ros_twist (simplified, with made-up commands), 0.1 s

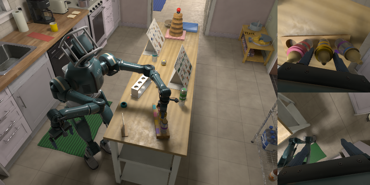R 349 -395 254, 0 -1 -100, 16 -99 1, 110. L 579 266 137, 0 0 -100, 54 -84 0, 63. Base. Camera 1183 -608 1297, -52 53 -67, 72 70 0

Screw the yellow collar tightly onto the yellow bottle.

right_twist: {linear: {x: 0.000, y: 0.000, z: 0.000}, angular: {x: 0.00, y: 0.00, z: 0.00}}
right_gripper: {position: 0.110}
left_twist: {linear: {x: 0.001, y: 0.000, z: 0.005}, angular: {x: 0.00, y: 0.00, z: 1.88}}
left_gripper: {position: 0.063}
cmd_vel: {linear: {x: 0.000, y: 0.000}, angular: {z: 0.00}}
